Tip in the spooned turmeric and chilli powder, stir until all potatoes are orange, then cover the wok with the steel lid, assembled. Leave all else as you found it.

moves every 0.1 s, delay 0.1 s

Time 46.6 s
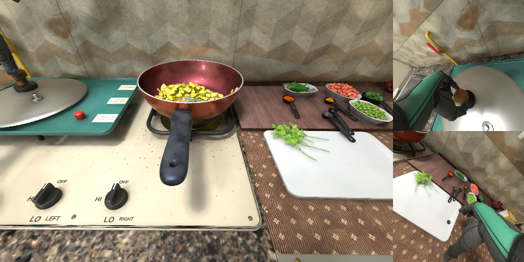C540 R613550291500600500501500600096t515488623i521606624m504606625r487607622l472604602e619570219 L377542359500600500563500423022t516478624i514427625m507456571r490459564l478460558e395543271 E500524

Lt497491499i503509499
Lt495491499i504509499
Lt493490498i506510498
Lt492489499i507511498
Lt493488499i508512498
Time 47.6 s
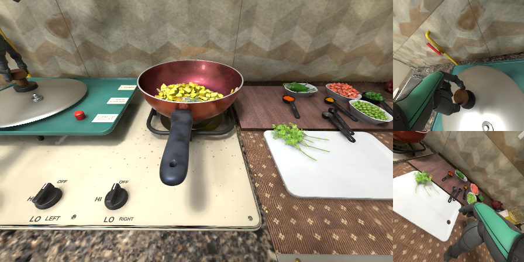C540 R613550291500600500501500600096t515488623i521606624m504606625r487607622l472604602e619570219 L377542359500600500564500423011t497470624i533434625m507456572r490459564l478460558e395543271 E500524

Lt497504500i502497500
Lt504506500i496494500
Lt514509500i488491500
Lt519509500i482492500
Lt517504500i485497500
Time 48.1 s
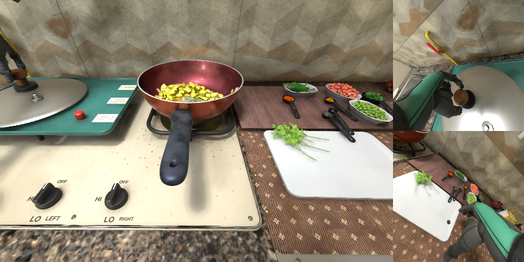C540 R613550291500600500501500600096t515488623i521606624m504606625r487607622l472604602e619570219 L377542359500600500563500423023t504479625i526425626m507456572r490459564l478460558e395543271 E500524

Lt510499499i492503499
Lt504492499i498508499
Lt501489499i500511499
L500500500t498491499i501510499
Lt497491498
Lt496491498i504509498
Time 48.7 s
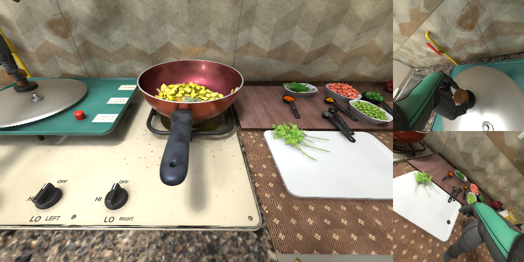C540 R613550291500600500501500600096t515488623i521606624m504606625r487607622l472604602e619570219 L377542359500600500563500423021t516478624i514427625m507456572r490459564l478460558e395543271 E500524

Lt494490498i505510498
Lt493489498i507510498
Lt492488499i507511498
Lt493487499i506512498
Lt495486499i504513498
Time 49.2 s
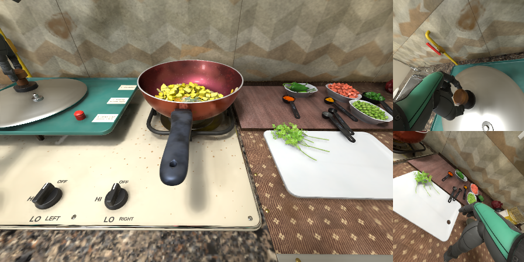C540 R613550291500600500501500600096t515488623i521606624m504606625r487607622l472604602e619570219 L377542359500600500564500423019t507476624i524429625m507456572r490459564l478460558e395543271 E500524

Lt498487499i502512498
Lt496497500i504503500
Lt495501500i504500500
Lt496502500i504498500
Lt501505500i499495500
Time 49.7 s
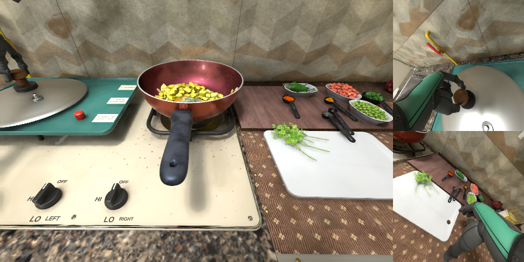C540 R613550291500600500501500600096t515488623i521606624m504606625r487607622l472604602e619570219 L377542359500600500564500423012t496472624i534434625m507456572r490459564l478460558e395543271 E500524

Lt509508500i491492500
Lt517509500i483492500
Lt519507500i482494500
Lt513501499i488500499
Lt506494499i496506499
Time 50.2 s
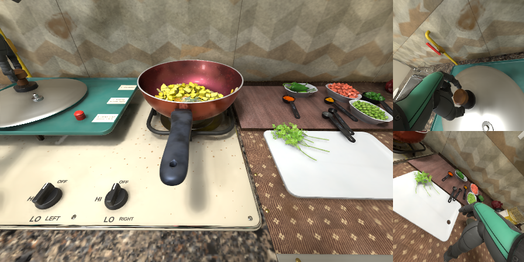C540 R613550291500600500501500600096t515488623i521606624m504606625r487607622l472604602e619570219 L377542359500600500563500423027t511482625i519424626m507456572r490459564l478460558e395543271 E500524

Lt502490499i501511499
Lt501489499i502511499
Lt498491499
Lt496491499i502509499
Lt494491498i504509498
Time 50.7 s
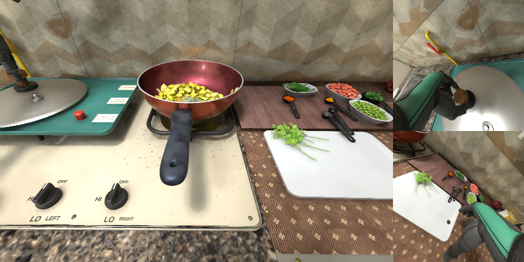C540 R613550291500600500501500600096t515488623i521606624m504606625r487607622l472604602e619570219 L377542359500600500563500423021t516478624i515428625m507456572r490459564l478460558e395543271 E500524

Lt493490498i506510498
Lt493489498i508511498
Lt493487499i507512498
Lt494486499i505513498
Lt496486499i503512498
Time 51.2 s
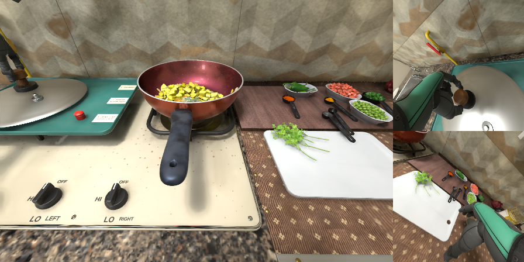C540 R613550291500600500501500600096t515488623i521606624m504606625r487607622l472604602e619570219 L377542359500600500564500423017t503475624i527431625m507456572r490459564l478460558e395543271 E500524

Li500512498
Lt496499500i504501500
Lt495502500i504498500
Lt498504500i502496500
Lt506507500i495493500
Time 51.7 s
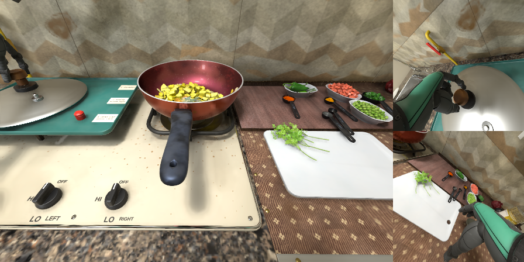C540 R613550291500600500501500600096t515488623i521606624m504606625r487607622l472604602e619570219 L377542359500600500564500423013t494473624i535433625m507456572r490459564l478460558e395543271 E500524

Lt515509500i486491500
Lt519508500i481493500
Lt515504500i485498500
Lt509497499i493504499
Lt503491499i499509499
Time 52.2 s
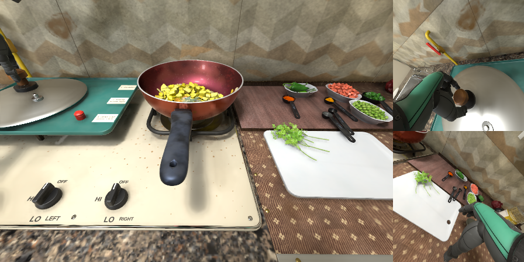C540 R613550291500600500501500600096t515488623i521606624m504606625r487607622l472604602e619570219 L377542359500600500563500423027t515482624i515424625m507456572r490459564l478460558e395543271 E500524

Lt501489499i501511499
Lt498491499
Li502509498
Lt496491498i503509498
Lt495491498i504509498
Lt494490498i505509498
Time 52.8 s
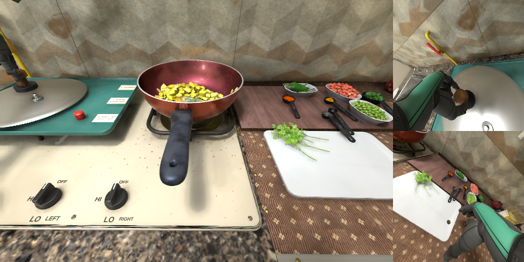C540 R613550291500600500501500600096t515488623i521606624m504606625r487607622l472604602e619570219 L377542359500600500563500423021t515478624i515428625m507456571r490459564l478460558e395543271 E500524

Lt494489498i505510498
Lt495489498i505511498
Lt496488499i504511498
Li503511498
Lt497499500i503501500
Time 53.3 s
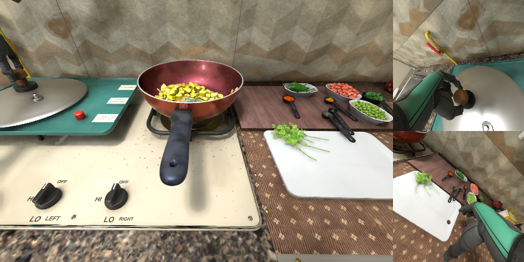C540 R613550291500600500501500600096t515488623i521606624m504606625r487607622l472604602e619570219 L377542359500600500564500423018t505476624i525430625m507456572r490459564l478460558e395543271 E500524

Lt497503500i503497500
Lt498504500i502496500
Lt502505500i498496500
Lt508505500i491495500
Lt513504500i487496500
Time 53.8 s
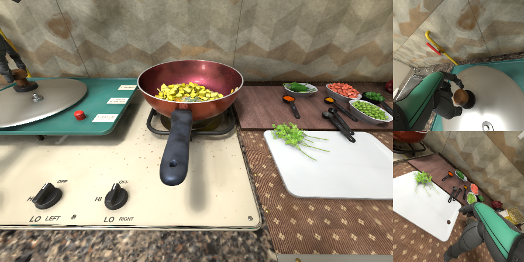C540 R613550291500600500501500600096t515488623i521606624m504606625r487607622l472604602e619570219 L377542359500600500563500423023t501479624i529427625m507456572r490459564l478460558e395543271 E500524

Lt513502500i488498500
Lt508498500i493502500
Lt503493499i498508499
Lt501489499i501511499
Lt498490499i502510499
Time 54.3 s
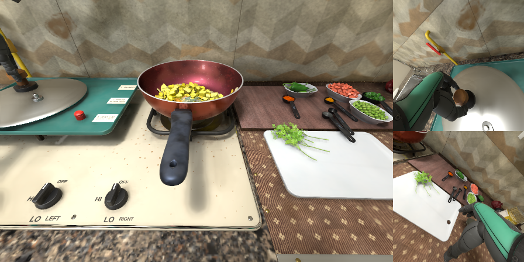C540 R613550291500600500501500600096t515488623i521606624m504606625r487607622l472604602e619570219 L377542359500600500563500423024t517480624i514426625m507456571r490459564l478460558e395543271 E500524

hold
hold
Lt498492498
Li502509498
Lt497491498
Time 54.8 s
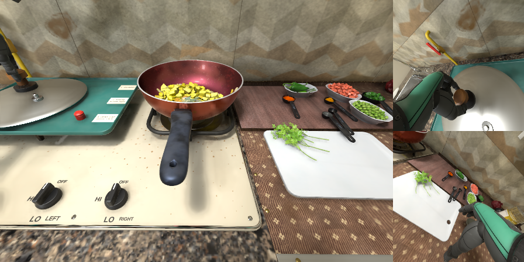C540 R613550291500600500501500600096t515488623i521606624m504606625r487607622l472604602e619570219 L377542359500600500564500423021t515478624i515428625m507456571r490459564l478460558e395543271 E500524

Li502509498
Li502509498
Lt498491498i502509498
Lt499500500i501500500
Lt499503500i501497500
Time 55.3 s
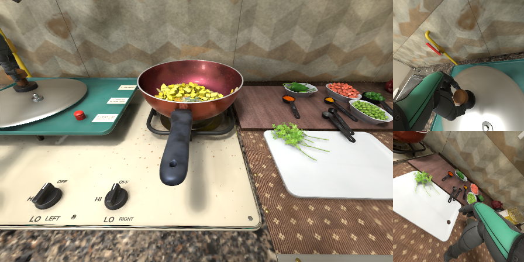C540 R613550291500600500501500600096t515488623i521606624m504606625r487607622l472604602e619570219 L377542359500600500564500423021t513478624i517428625m507456572r490459564l478460558e395543271 E500524

Lt499504500i501495500
Lt500503500
Lt502502500i498498500
Lt504501500i496499500
Lt505501500i496500500
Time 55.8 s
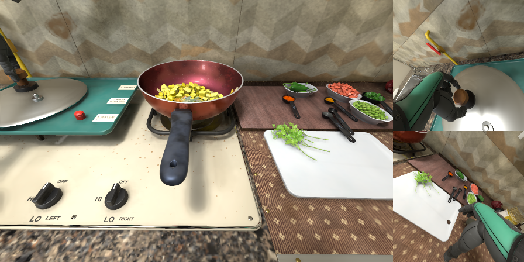C540 R613550291500600500501500600096t515488623i521606624m504606625r487607622l472604602e619570219 L377542359500600500563500423028t512482624i518423625m507456572r490459564l478460558e395543271 E500524

Lt504499500i498502500
Lt502495500i500506500
Lt500490499i501510499
Lt500488499i501511499
Lt497491499
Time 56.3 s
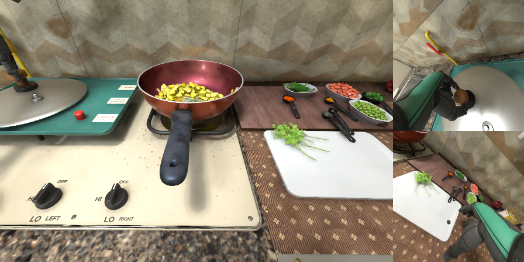C540 R613550291500600500501500600096t515488623i521606624m504606625r487607622l472604602e619570219 L377542359500600500563500423022t517479624i514427625m507456572r490459564l478460558e395543271 E500524

hold
hold
Lt498492498
hold
Li502509498
hold
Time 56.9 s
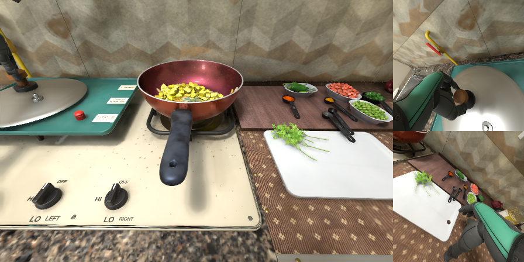C540 R613550291500600500501500600096t515488623i521606624m504606625r487607622l472604602e619570219 L377542359500600500564500423021t516478624i514428625m507456571r490459564l478460558e395543271 E500524

hold
hold
Lt500494499i501506499
Lt500500499i500499500
Lt500504500i500495500
Lt499504500
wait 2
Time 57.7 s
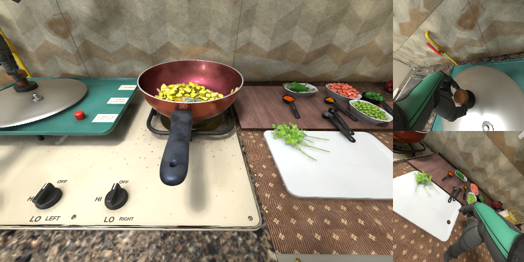C540 R613550291500600500501500600096t515488623i521606624m504606625r487607622l472604602e619570219 L377542359500600500564500423026t516481624i515424625m507456572r490459564l478460558e395543271 E500524

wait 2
Lm500500501r500500501
Lt500501500m500501503r500500502l500500501
hold
L500500499
Ll501501501
L500500498
hold
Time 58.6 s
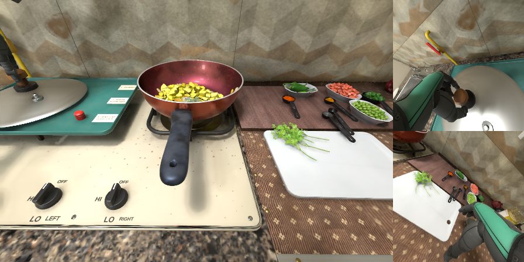C540 R613550291500600500501500600096t515488623i521606624m504606625r487607622l472604602e619570219 L377542359500600500563500423028t515483624i515423625m507457574r490459565l478460559e395543271 E500524

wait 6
Lt500496500i500504500
Lt500495500
Li500504500
L500500500t500497500i500499500
Lt500497500
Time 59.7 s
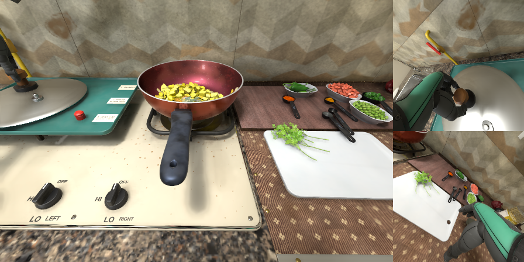C540 R613550291500600500501500600096t515488623i521606624m504606625r487607622l472604602e619570219 L377542358500600500563500423023t515479624i515426625m507457574r490459566l479461559e394543270 E500524

Lt500497500
Lt500499500i500503500
Lt500495499i500507499m500500497r500500498l500500498
Li501507499r500500497
Lt501494499i501507499m500500497l501500497
Lm500500497r500500497
Lm500500497l500500498
Lt500494499m500500497r499500497l500500498
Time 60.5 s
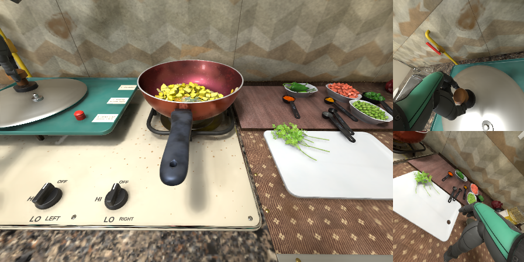C540 R613550291500600500501500600096t515488623i521606624m504606625r487607622l472604602e619570219 L377542358500600500563500423020t515477624i515426625m507457570r491459562l479461556e394543270 E500524

L500499500m500500497r499500497l500500498
hold
Lm500499497r500499498l500499498
hold
hold
